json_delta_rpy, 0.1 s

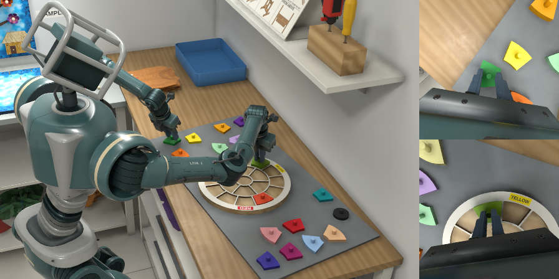R 646 -144 55, 21 7 -97, 28 -96 -1, 11. L 524 197 38, 39 7 -92, 18 -98 0, 28. Base. Camera -565 -1196 1179, 57 61 -55, 74 -67 1

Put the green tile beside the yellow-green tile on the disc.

{"right": {"position": {"x": 0.9, "y": 0.5, "z": -1.9}, "rotation": {"roll": -0.1, "pitch": 1.0, "yaw": 0.0}, "grip": 0.00}, "left": {"grip": 0.02}}
